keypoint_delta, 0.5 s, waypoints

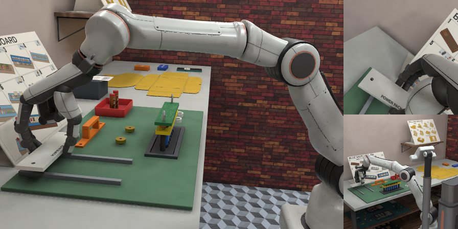R -254 311 712, 0 100 0, -99 0 10, 51, tips 21 30 176, 34 103 178, 9 102 178, -14 57 87, -30 57 79. Base. Camera 368, 1 30 95, 100 -4 0

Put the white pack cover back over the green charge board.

R592450562485500501514500498t501510498i499494499m500494498r499501494l499502494 B500500500
